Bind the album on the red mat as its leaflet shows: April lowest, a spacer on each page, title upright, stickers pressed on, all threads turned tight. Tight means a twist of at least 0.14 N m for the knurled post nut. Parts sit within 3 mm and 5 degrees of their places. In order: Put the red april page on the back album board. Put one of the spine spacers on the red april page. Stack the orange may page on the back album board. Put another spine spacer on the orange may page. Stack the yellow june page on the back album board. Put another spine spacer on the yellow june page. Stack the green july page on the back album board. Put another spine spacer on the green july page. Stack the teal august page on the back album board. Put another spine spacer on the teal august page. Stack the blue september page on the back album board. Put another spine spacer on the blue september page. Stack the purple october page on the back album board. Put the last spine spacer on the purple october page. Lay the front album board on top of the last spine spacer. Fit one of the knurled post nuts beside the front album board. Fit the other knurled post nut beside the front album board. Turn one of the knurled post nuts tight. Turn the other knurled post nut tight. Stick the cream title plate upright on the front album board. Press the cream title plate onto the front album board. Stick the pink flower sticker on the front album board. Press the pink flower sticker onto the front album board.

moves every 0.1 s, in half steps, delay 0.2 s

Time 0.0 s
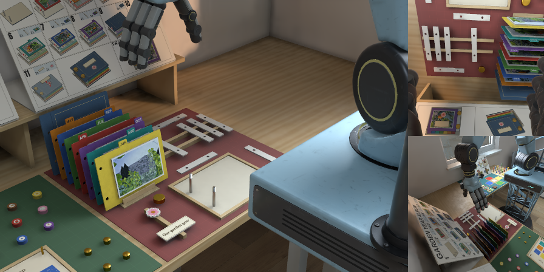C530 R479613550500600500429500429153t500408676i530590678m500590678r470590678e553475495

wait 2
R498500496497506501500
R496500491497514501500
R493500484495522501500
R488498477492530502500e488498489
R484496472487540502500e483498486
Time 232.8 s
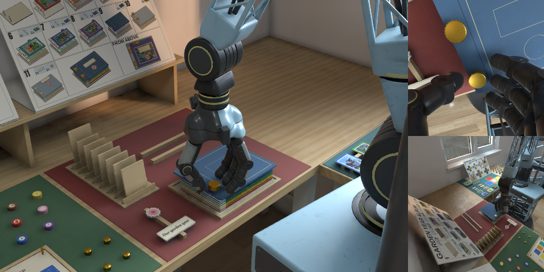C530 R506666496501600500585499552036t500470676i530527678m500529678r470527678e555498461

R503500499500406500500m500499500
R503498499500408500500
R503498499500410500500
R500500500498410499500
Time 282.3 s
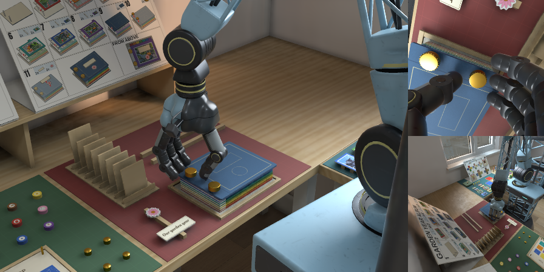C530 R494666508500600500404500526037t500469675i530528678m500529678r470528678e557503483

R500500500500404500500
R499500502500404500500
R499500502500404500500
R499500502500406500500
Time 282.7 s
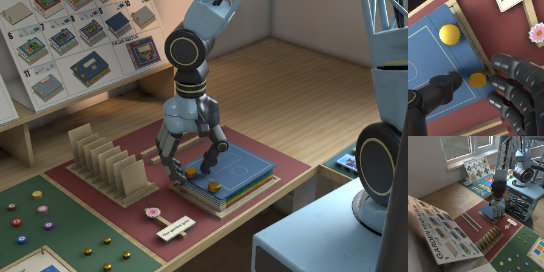C530 R495666509500600500408500460037t500469675i530528678m500529678r470528678e561504489

R499500502498414499500e515508526
R498500499498420499500e507504514
R498500499500422500500e499500502
R499500502499424502500e501500503
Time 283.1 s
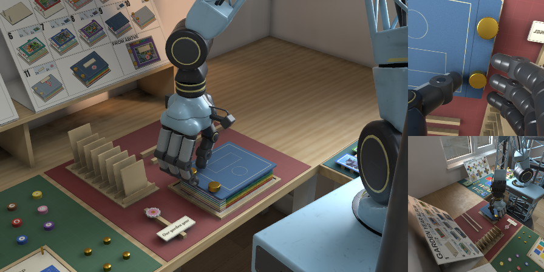C530 R494666509501600499449500414037t500469675i530528678m500529678r470528678e564506494

R499500502499424502500e502500501
R497500501500424500500e499500497
R498500499502424501500e498500499
R498500499500424500500e499500502
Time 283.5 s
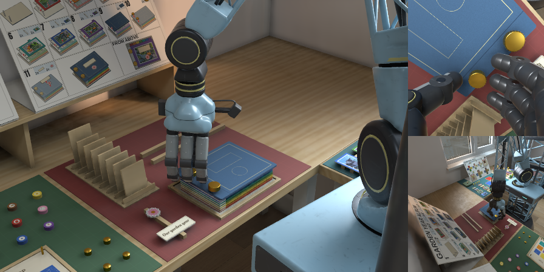C530 R494666509500600499495499400037t500469675i530528678m500529678r470528678e564506494

R500500500500424500500e501500503
R500500500500424500500e502500501
R501500498500424500500e502500501
R501500498500424500500e501500503
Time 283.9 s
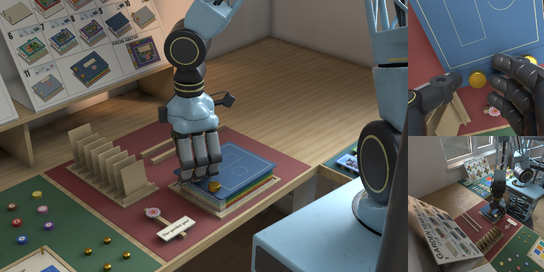C530 R494666509500600499553499415037t500469675i530528678m500529678r470528678e564506494

R498500499500440500500e500500500
R498500499500468500500
hold
hold
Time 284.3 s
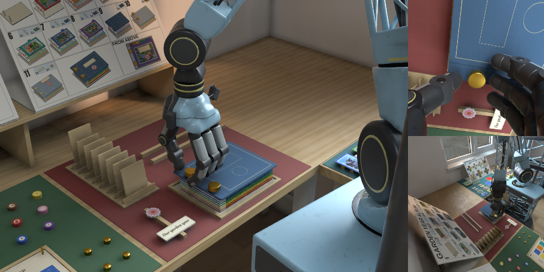C530 R494666509501600499582499442037t500469675i530528678m500529678r470528678e564506495

hold
R500498500500504500500t500503500i500498500m500497500r500497500
R502498501500508500500t500506500i500494500m500493500r500493500
R502500501500510500500t500509500i500491500m500490500r500490500
R500500500500516500500t500506500i500496500m500495500r500495500
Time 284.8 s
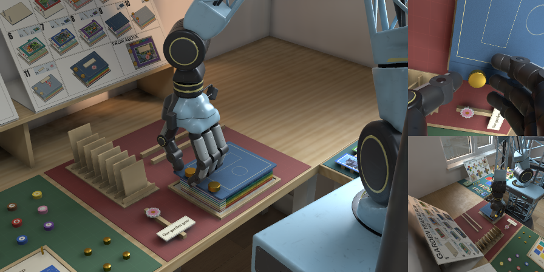C530 R493666509501600499582499442034t500470675i530527678m500528678r470527678e564506494

R500500500500540500500t500504500i500496500m500501500r500495500
R499500502500568500500t500504501i500496501m500501500
R500500500500582500500t500502499i500499500m500497499r500498499
R502500501500586500500t500505498i500499499m500494499r500498499
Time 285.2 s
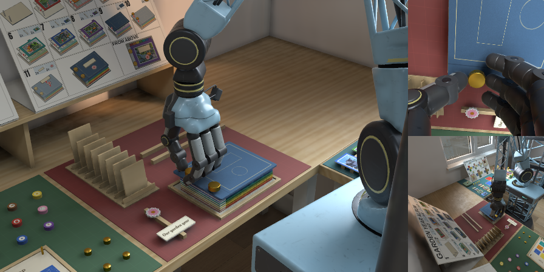C530 R494666509501600499568499427024t500477676i530521678m500524678r470519678e562505492

R502500501500586500500t500506497i500498498m500493498r500497498
R502500501500586500500r500498499
R502498501501586498500t500507498i500498500m500493499r500497500
R503498499501586498500t500506498m500493498r500498500
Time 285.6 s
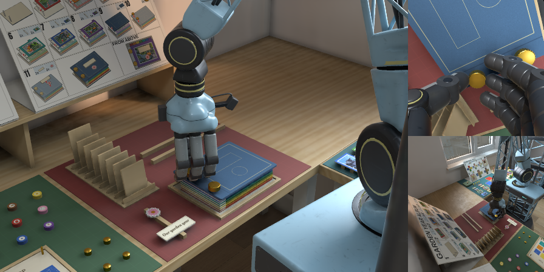C530 R494666509500600499514499401021t500479675i530518677m500523678r470516677e559504486

R503500499500586500500
R503500499500586500500t500506498i500499500m500492498
R502500501500586500500r500499500
R500500500501586498500
